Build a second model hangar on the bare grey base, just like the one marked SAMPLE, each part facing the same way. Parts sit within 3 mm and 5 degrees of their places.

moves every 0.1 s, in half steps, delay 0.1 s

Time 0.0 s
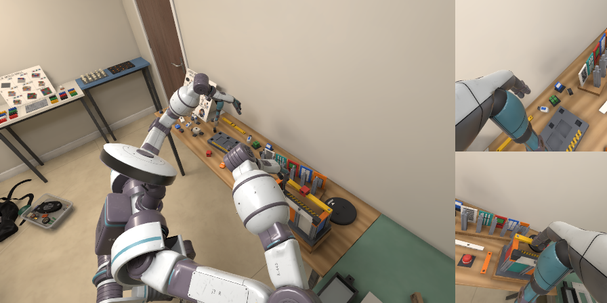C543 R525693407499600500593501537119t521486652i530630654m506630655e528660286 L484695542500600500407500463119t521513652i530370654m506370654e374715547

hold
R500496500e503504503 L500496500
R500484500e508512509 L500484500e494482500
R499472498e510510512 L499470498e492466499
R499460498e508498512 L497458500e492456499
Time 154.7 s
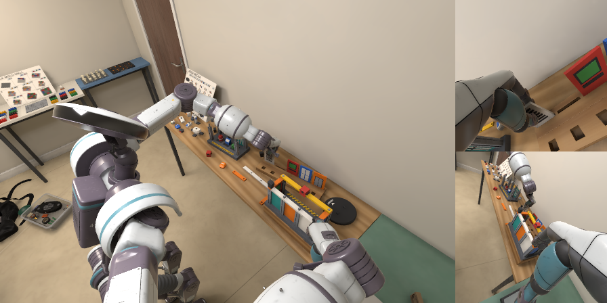C543 R551679327500600500512500599119t521486652i530630654m506630654e462609236 L542741499487597518437506423002t521454654i531433656m506431655e434649519

L500474500
L500446500t501488497e493466503
L500428500e494452501
L500422500e490454502
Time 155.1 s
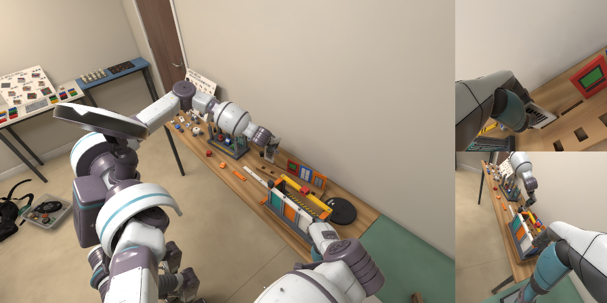C543 R551679328500600500512500599119t521486652i530630654m506630654e462609236 L542733499487597518436506423002t521454654i530434655m505431654e433646519

L499420498e488458503
L498420501e486460504
L494418507e481458506
L487418515e477458508
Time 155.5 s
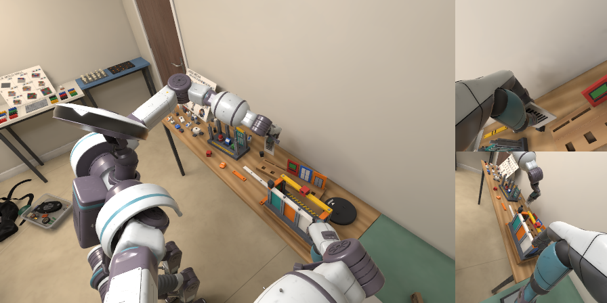C543 R551679327500600500512500599119t521486652i530630654m506630654e462609236 L541716499487597518436506423002t520454654i530434655m505430654e431636520

L474422526e462456517
L460430539500502500500e446462526
L445450554e430470535
L434466568e421480539
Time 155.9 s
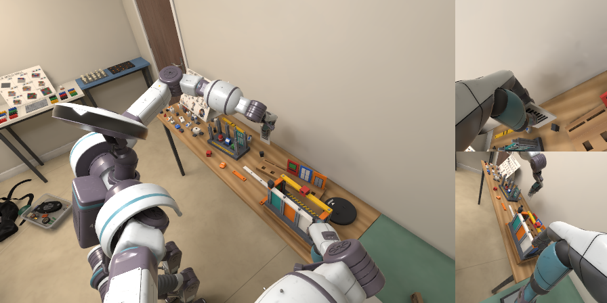C543 R551679327500600500512500599119t521486652i530630654m506630654e462609236 L534700506487597518436506424002t520454654i530434655m505430654e423628524

L427482578e408492544
L423494579499502503500e407502543
L423498579e406506539
L421506578e406510534
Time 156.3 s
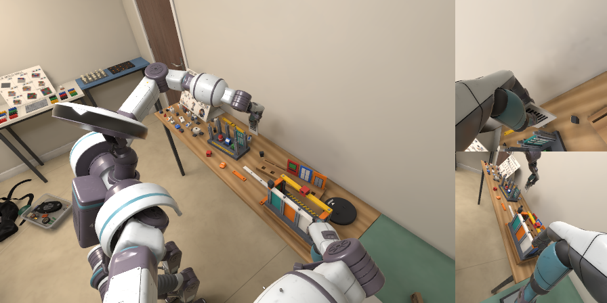C543 R551679327500600500512500599119t521486652i530630654m506630654e462609236 L519697522487597518435506424002t520454654i530434655m505430654e404625533

L421500580e402506530
L424496581500502500500e402508525
L421502580e400512522
L421500580e402510516
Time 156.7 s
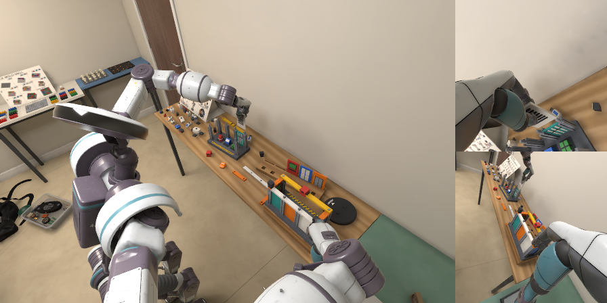C543 R551679327500600500512500599119t521486652i530630654m506630654e462609236 L502697539487597519434505425002t520454654i530434655m505430654e383627539

L423502579e405516513
L425498578500502500500e406516508
L423502579e408520505
L425502578500502500500e413518501
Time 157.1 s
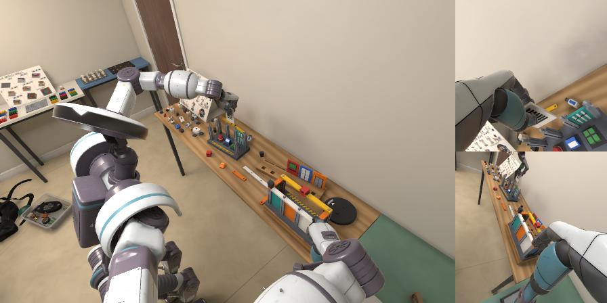C543 R551679327500600500512500599119t521486652i530630654m506630654e462609236 L485698556487597519433505426002t520454654i530434655m505430654e362630542

L434518568e428520499
L447532554
L472544530
L491546510
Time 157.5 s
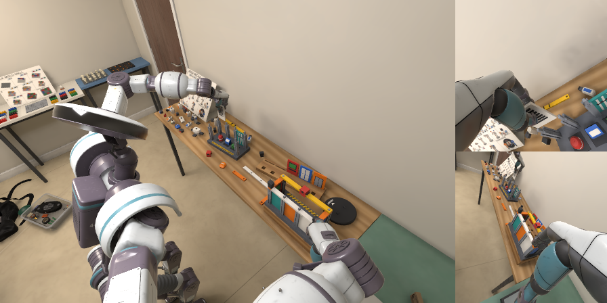C543 R551679327500600500512500599119t521486652i530630654m506630654e462609236 L472702570487597518433505426002t520454654i530434655m505430654e347635542

L500530500
Lt503488496m501503499
hold
hold
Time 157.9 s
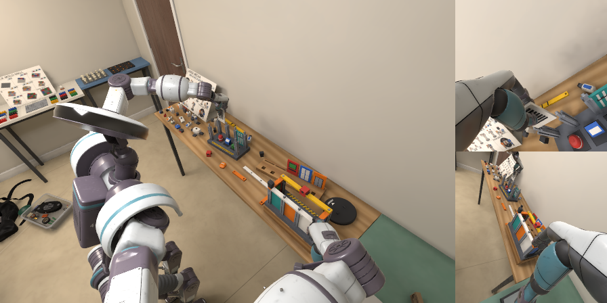C543 R551679327500600500512500599119t521486652i530630654m506630654e462609236 L472707570487597519433505426002t521454654i530433655m506430654e346638543

L502506499500494500500
L504514500502490499500
L504514500500492500500
L502510499
